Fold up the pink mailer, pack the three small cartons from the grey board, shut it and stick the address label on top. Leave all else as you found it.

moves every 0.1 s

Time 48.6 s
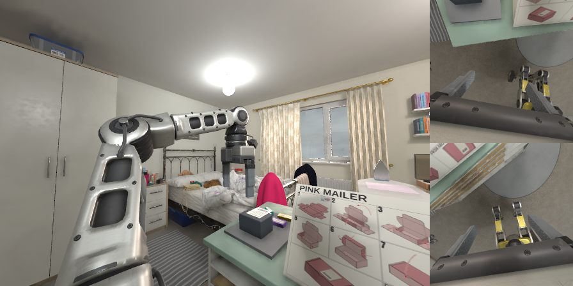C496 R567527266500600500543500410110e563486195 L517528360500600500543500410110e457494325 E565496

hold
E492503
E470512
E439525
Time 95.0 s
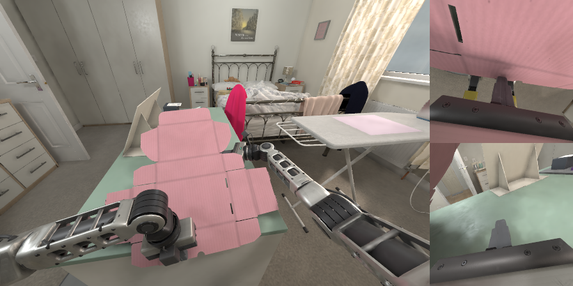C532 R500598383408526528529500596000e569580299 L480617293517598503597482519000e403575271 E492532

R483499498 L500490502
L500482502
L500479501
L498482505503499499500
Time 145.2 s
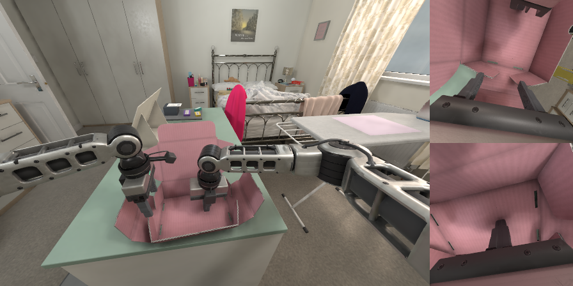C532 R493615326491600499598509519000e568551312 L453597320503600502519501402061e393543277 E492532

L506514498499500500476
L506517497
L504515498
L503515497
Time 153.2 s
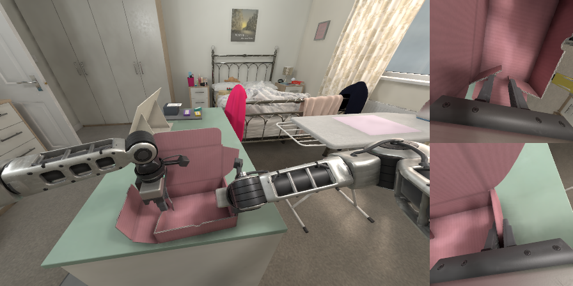C532 R512607334487580559598500521009e588547306 L462600322504600505520504402031e398546281 E492532

R501501508512502502500
R501504507506502501500
R504507507
R506511507
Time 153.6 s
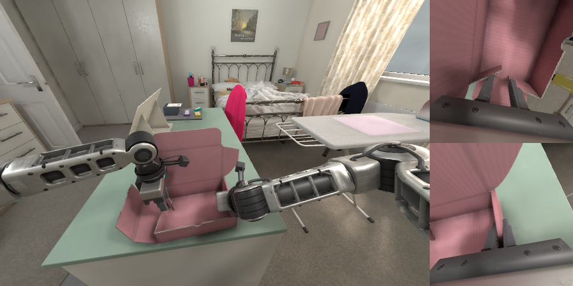C532 R512607334486575564598501520009e589548306 L462600322504600505520504402031e398546281 E492532

R509514507
R511517508 L500514494
hold
R511517507
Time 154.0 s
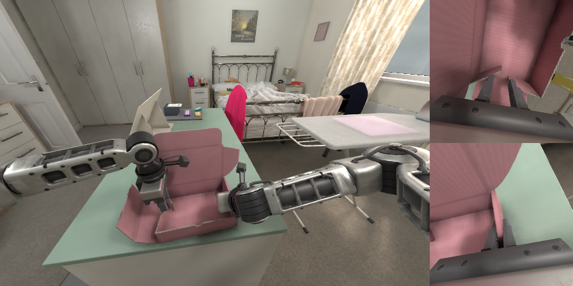C532 R512607335485574566598501521009e590549306 L462601322504600505519504402031e399546282 E492532

R511517507
hold
R511517507499502499508
R511519507
R511520507
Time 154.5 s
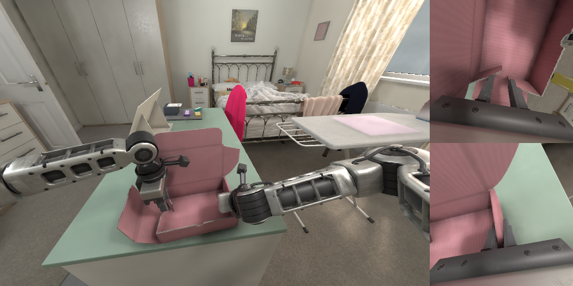C532 R512609335485574566598501521010e590549305 L462600322504600504519503402031e398546282 E492532

R509516505499503498508
R509517505
R509518505
R508519506
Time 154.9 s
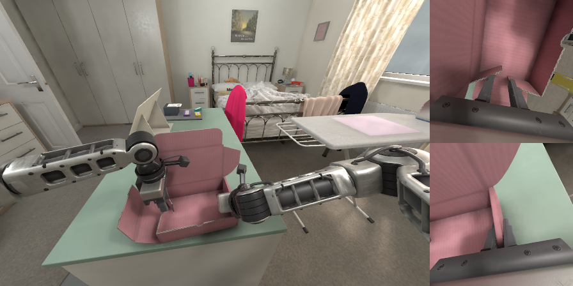C532 R512610335485575565598502521010e590550305 L462600322504600505519504402031e399546282 E492532

R508521506
R508522506
hold
R508521506
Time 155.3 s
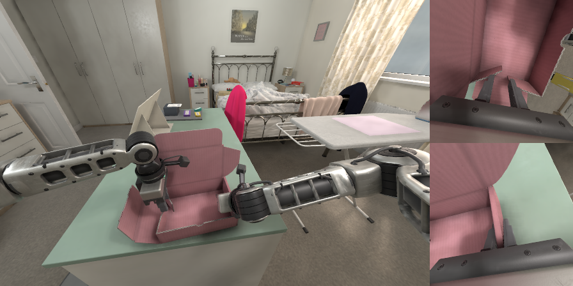C532 R512610335485576564598501521010e590550306 L462600322504600505519504402031e398546282 E492532

hold
hold
R509520506503502496510
R509520507504502493508
R510520507504503492500
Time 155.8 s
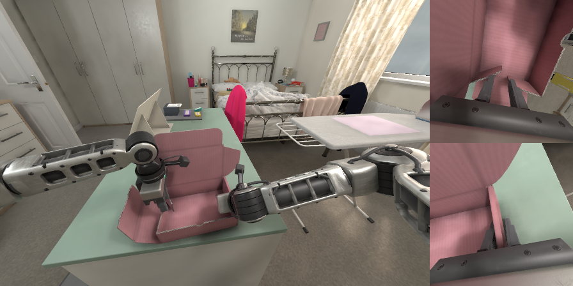C532 R513610335490576564598496521018e589550306 L462600322504600505519504402031e398546282 E492532

R509519507505502493500e491507503
R508519507505502494500
R507519506504502496500
hold
hold
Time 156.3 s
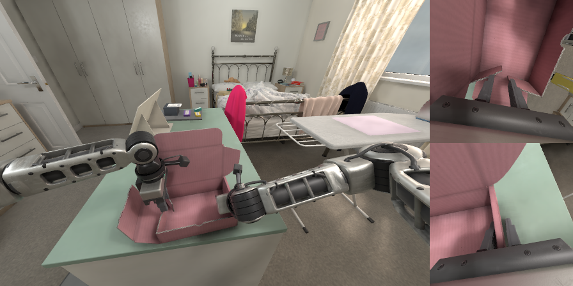C532 R513610335491576564597493522019e587549307 L462600322504600505519504402031e398546282 E492532

R504515506503503500500
R501512505503503503500
R498508505503503504500
R496505504503502505482
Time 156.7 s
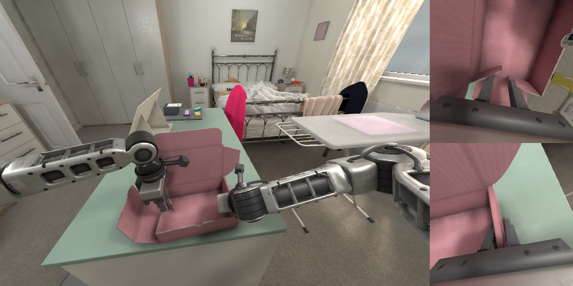C532 R513610335488576564598498520018e588549306 L462600322504600504519503402031e398546281 E492532

R496505504
R497506504
hold
L499511496
L499494496
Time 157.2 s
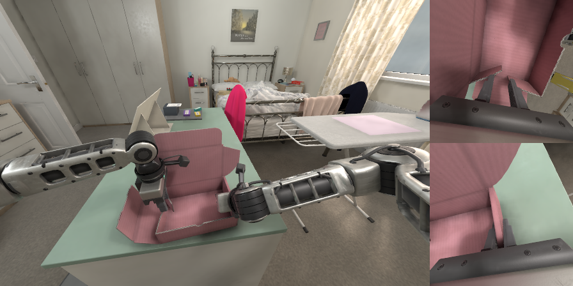C532 R512609335486576564598501521009e589549305 L462600321504600503519503402031e398545281 E492532

L499474496e501483503
L500456500
R501506503502502500500 L500453501499497500468
L500471501498478500500
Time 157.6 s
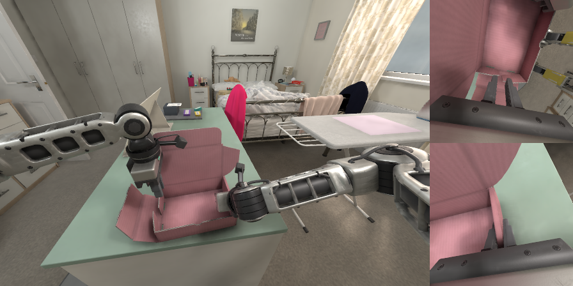C532 R512609335486576564598501520009e589549306 L462583320504600501525500403002e398537282 E492532

L500491500498459500500
L500501500498449500500
L500502501498447499500e501498501
L500501501498447499500
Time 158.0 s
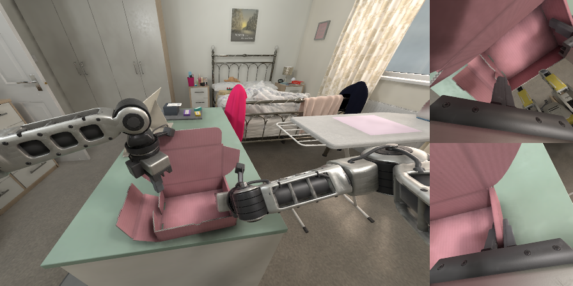C532 R512609335487576564598501520009e589549306 L462582320504600501584498445000e399536282 E492532

L500501501498447500500
L500501500498447500500
L500501501498451499500e499499500
L500501501499469499500
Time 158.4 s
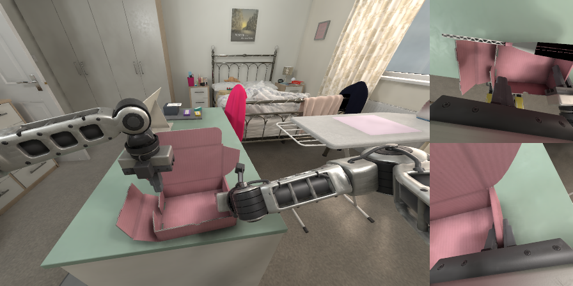C532 R512609335487576564598501520009e589549306 L462582320504600501599496515000e399536282 E492532

hold
L500502500
L500502500500500500500
hold
hold
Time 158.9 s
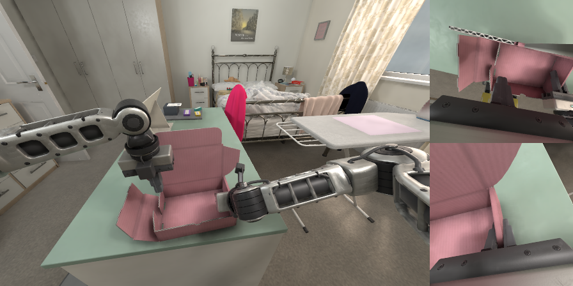C532 R512609335487576564598501519009e589549306 L462582320504600501598496519000e399536282 E492532

L481501498500500497500
L462502494501500494500
L453503492501500492500
L454503493501500492500
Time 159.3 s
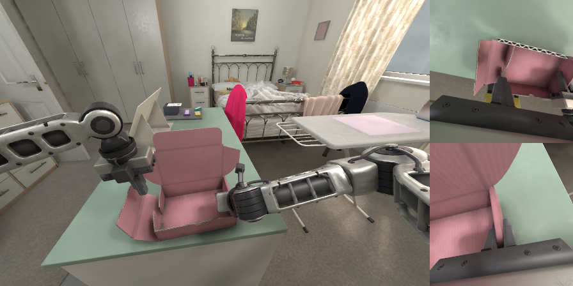C532 R512609335487576564598501519009e589549306 L449583318511599502598489519000e388538271 E492532

L455503493501500493500
L456505493501500492540
L464514494502500488540
L472525495503500484540
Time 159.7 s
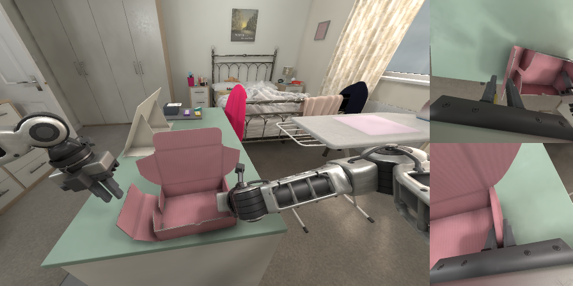C532 R512609335487576564598501520009e589549306 L431586314525597505595475518037e377541253 E492532

L476530496503500482500
L481529497503500482500
L503522502503499486500e497503488
L527514506502499490500
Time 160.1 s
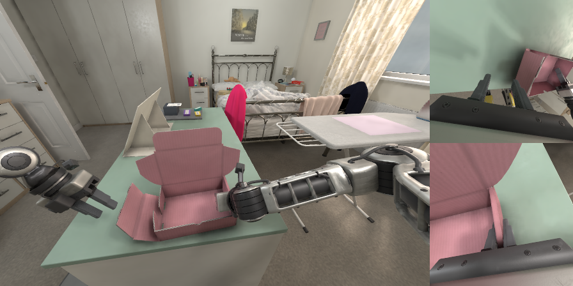C532 R512609335487576564598501520009e589549306 L425597313548587509585451517046e374544241 E492532

L537504508501500495500
L534498507
L531493507
L532494507
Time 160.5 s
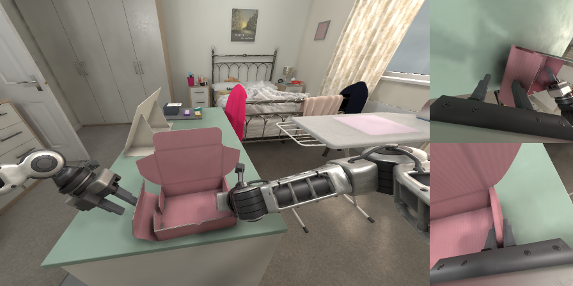C532 R512609335487576564598501520009e589549306 L440596316552585510583447517046e376546248 E492532

L535500507
L538506507500500501500
L535508507499500507500
L530507506497501514504
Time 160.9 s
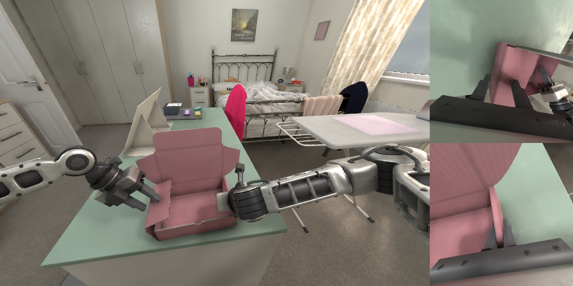C532 R512609335487576564598501520009e589549306 L455597319548587510585450517046e381548259 E492532

L520505504496501517500
L510504502496500517500
L505504502497500517500e519488526
L505504502497500516504
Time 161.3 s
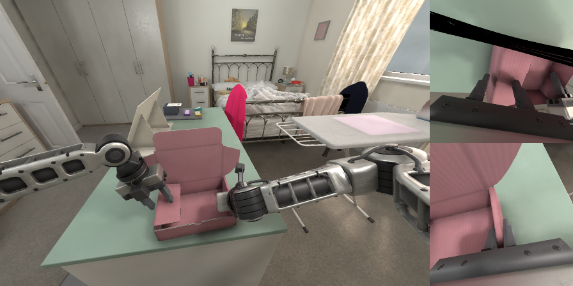C532 R512609335487576564598501520009e589549306 L461599320526597505595474519050e390545273 E492532

L504504502497500515500
L502504501497500513500
L501504501498500512500
L500504501498500511493
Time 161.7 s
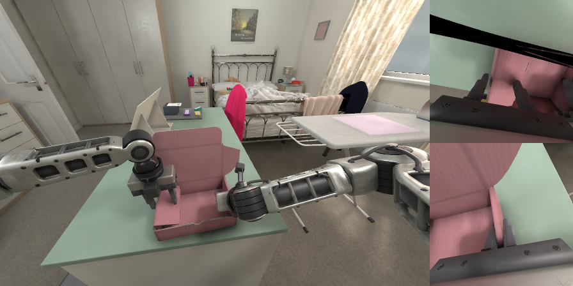C532 R512609335487576564598501520009e589549306 L462600321506600501598494519054e398542281 E492532

L499510500498500509500
L496517500498500508490
L494518499498500507500
L495516499498500507493
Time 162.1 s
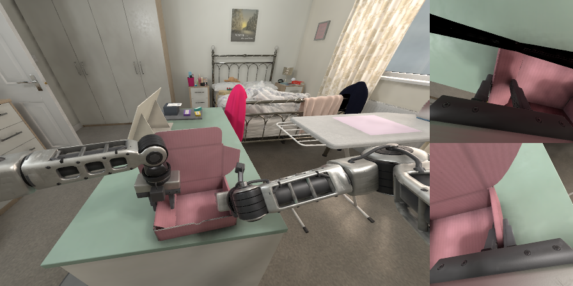C532 R512609335487576564598501520009e589549306 L461605320493600499598507519038e403542285 E492532

L493513499499500507500
L494512499499501506500
L495510499498500504497
hold
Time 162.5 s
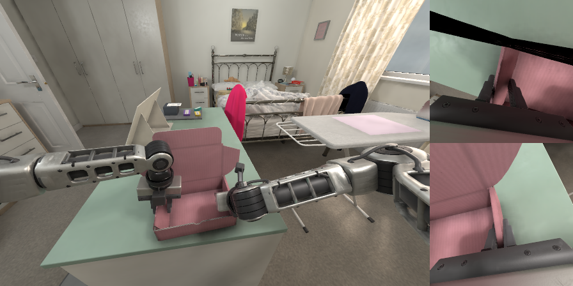C532 R512609335487576564598501520009e588549306 L459608320485599498597515519030e405543286 E492532

hold
L498504500
hold
hold
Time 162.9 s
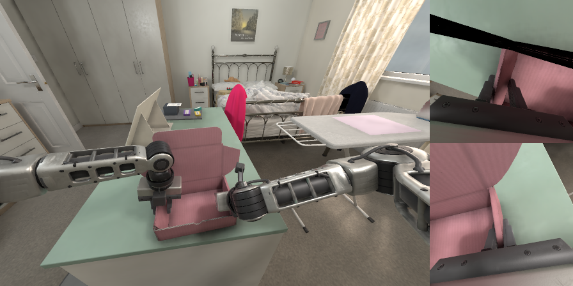C532 R512609335487576564598501520009e588549306 L459608320485599497597515519029e405543286 E492532

hold
hold
L496500500501500495486
L493499499503499490470
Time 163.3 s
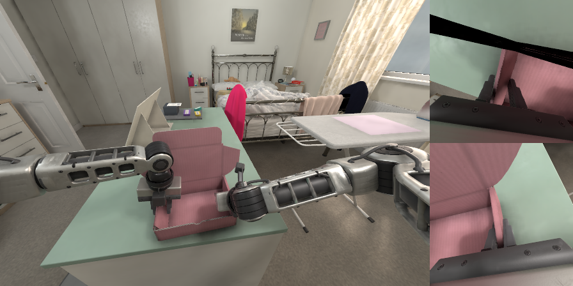C532 R512609335487576564598501520009e588549306 L458608320488599498597513519028e403544285 E492532

L492499501508500493500
L495501503513500500500
L496501506516500504500
L496501506517500505500
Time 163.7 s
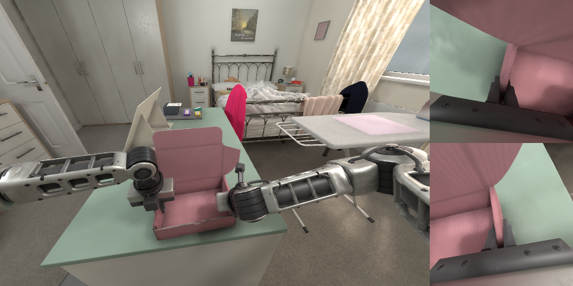C532 R511609335486575565598501520009e589549306 L457608320495599513598502520009e397544280 E492532

R502507501 L496500506518500505500e497497497
L496500507518499505500
L496499507519499505500
L495499507519499505500
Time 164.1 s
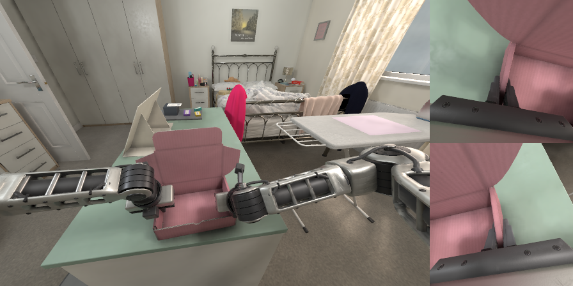C532 R512609335487575565598501519009e588550306 L457608322492593536598501520009e395545278 E492532

L495498507519499505500
L495498508519499504500
L495498508519498504500
L495498507518498503500
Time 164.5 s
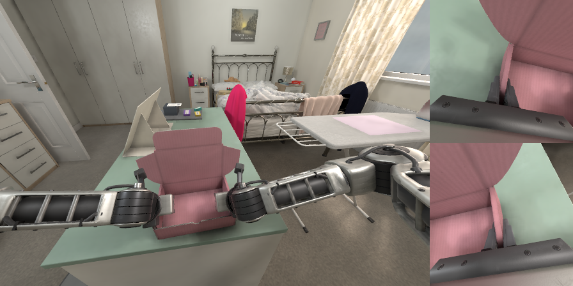C532 R511609335488575565598500518009e588550306 L457608324489581557598500519009e394548277 E492532

L495500506512498502500
L495502505e501503500
L493506504e499500499
L491509503
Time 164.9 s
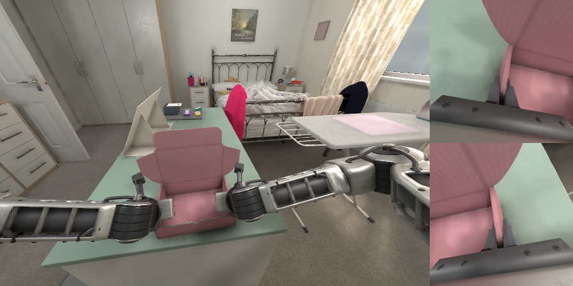C532 R511609335488576564598500518009e588550306 L456608324488576564598500519008e394548277 E492532

L488512502
L486514501502498501500
L485515501
hold
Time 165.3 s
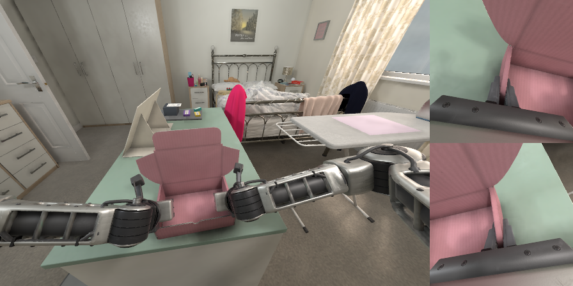C532 R511610335488576564598500518009e587550306 L456608325488574566598499519008e393549276 E492532

hold
hold
L486517501499498501508
L486518501
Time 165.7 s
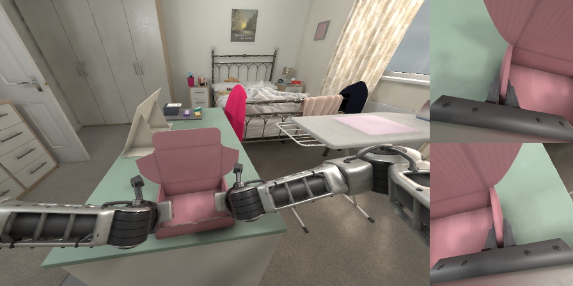C532 R510610335488576564598500518009e587550306 L455609324488574566598499518009e393549276 E492532

L487517501499498500508
L488516501
L488517501
L489518502
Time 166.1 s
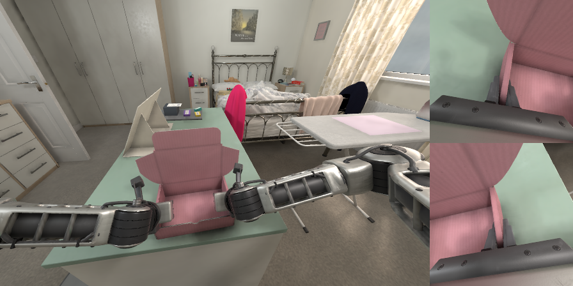C532 R511610335488576564598500518009e587550307 L455610324488575565598499519010e393550276 E492532

L489520502
L489521502
hold
hold
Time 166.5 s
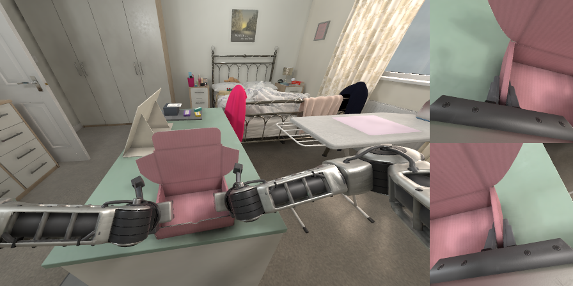C532 R511610335488576564598500518009e587550307 L456610324489576564598498519010e393550276 E492532

hold
hold
L488519503503498505510
L487519503502498508508
L487518503502498509500
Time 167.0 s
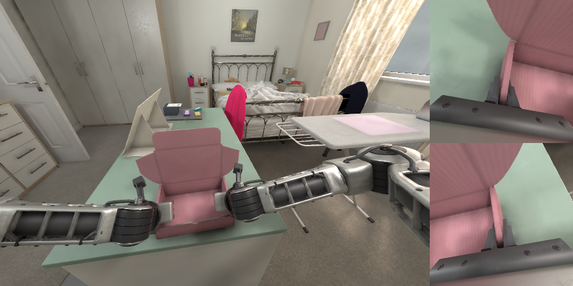C532 R511610335488576564598500518009e587550307 L455611324487576563598502518010e394550277 E492532

L486517502502498510500
hold
R504507502502499500500
L490517503503498504500
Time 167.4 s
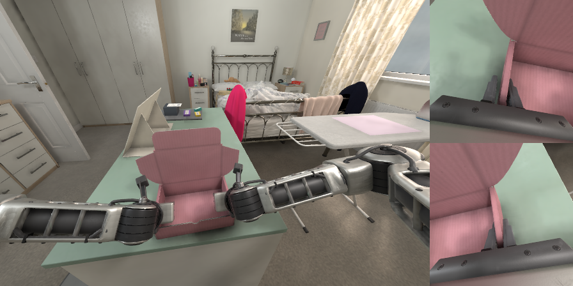C532 R511610335488576564598500518009e587550307 L454611324482576562598508519019e395550278 E492532

hold
L490517503
hold
R504506502502499500511 L490516503
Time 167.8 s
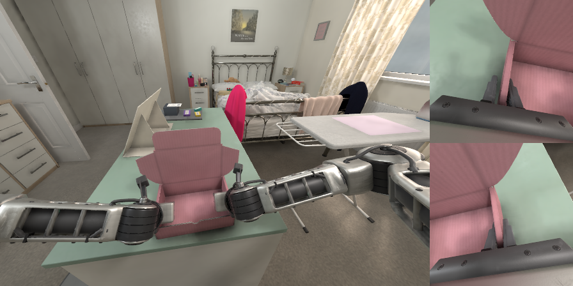C532 R511610335488576564598500518009e587550307 L454611324482576562598508519019e396550278 E492532

R503505503 L493512505504499501500
R501503505 L496506507504499498500
R500501506 L499500509505500496500e497499497
R499500507502500500480 L501496510505501495482
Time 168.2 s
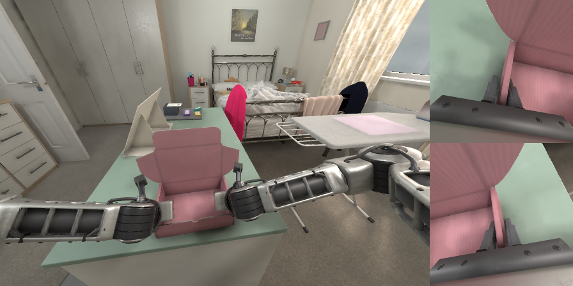C532 R511609336488575564598500519020e587549306 L455610325485576563598503519018e395549277 E492532

R499500505 L502496506
hold
hold
L500500501502499500500
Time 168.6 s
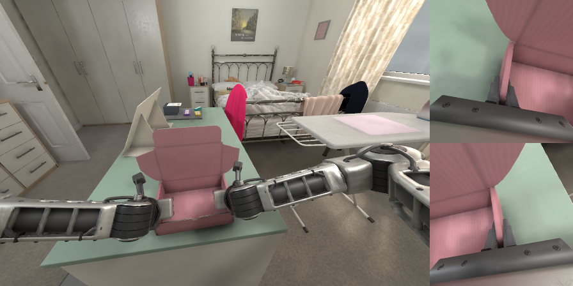C532 R510608337488574566598500518009e587549306 L455609326488575565598500518009e394549276 E492532

L500500501
R500500500 L500498501
R500490500 L500488501
R501478499e501484502 L500476501
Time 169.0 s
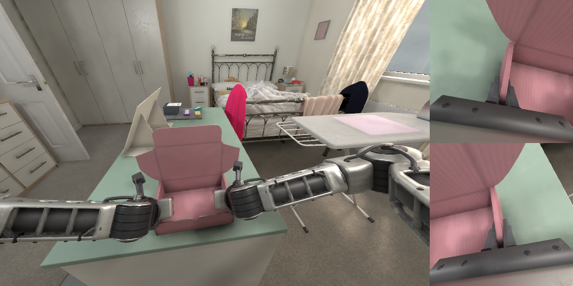C532 R510607337487574566598500518009e587549306 L455607326488575565598500518009e394548276 E492532

R501469498 L500467501501500500500
R500465498499501500500 L499463502
R500463499 L499461502501501500500e496478498
R500462499 L499461502e496478498
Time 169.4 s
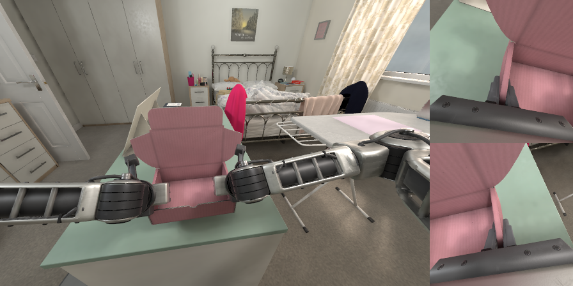C532 R511592336488574566599501517009e588540307 L455592326488575565599501517009e392540275 E492532

R501462499499501499500e502489500 L500462502e497479498
R500463498e500500500 L500462502501501500500e497480497
R500463498e499473500 L499461502e497480496
R500463498499501500500e499463499 L500461502501500500500e500480498
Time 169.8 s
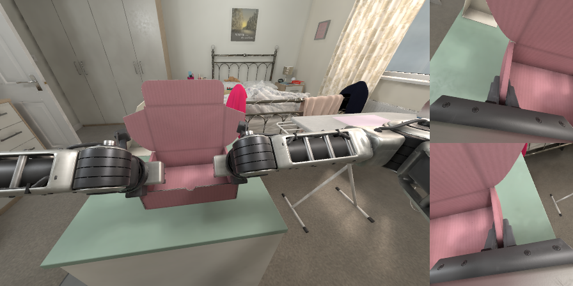C532 R511575336489574566599500515009e588533307 L455575327490575565599501515009e391531274 E492532

R500462498e499472498 L500461502501500499500e500481497
R501466499e499482498 L500464502501500500500e500483497
R500479499 L499477501501500500500e500491498
R500493499500500499500 Le500497499
